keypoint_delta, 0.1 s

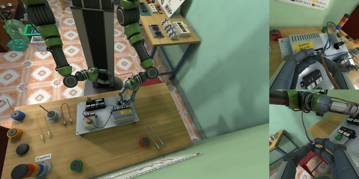R -60 668 465, 95 30 2, -8 32 -94, 0, tips 0 -6 145, 12 10 146, -12 0 143. L 27 669 300, -36 50 -79, -93 -21 29, 0, tips 0 8 144, 12 -8 146, -12 1 143. Base. Camera 801, 12 86 51, 99 -13 0

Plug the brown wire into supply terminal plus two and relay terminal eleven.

R500500500t500515492i500483492m500494496 L500503500497498499505500497t500489495i500519490m500506497 B500500500
